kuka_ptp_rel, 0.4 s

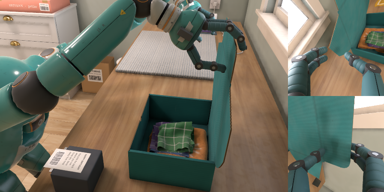R joints 153 40 -67 48 60 -74 39, 790 -72 1158, 88 3 -47, 47 2 88, 50, tips 0 -34 145, 12 33 147, -12 33 147. L joints 136 73 -52 53 -76 79 -146, 734 292 1089, 63 -51 -59, -78 -44 -45, 39, tips 0 29 145, 12 -28 146, -12 -28 147. Torso joints 231. Base. Camera 726 -640 1382, -20 83 -53, 97 23 0

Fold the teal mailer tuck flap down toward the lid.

R: PTP_REL {A1 0.04, A2 -0.05, A3 0.05, A4 -0.09, A5 -0.02, A6 -0.04, A7 -0.05}
R: GRIP(35.3)
R: SET_thumb({thumb_x 0.0, thumb_y 5.3, thumb_z 0.1})
R: SET_index({index_x 0.0, index_y -6.0, index_z 0.1})
R: SET_middle({middle_x 0.0, middle_y -6.0, middle_z 0.1})
L: GRIP(38.9)
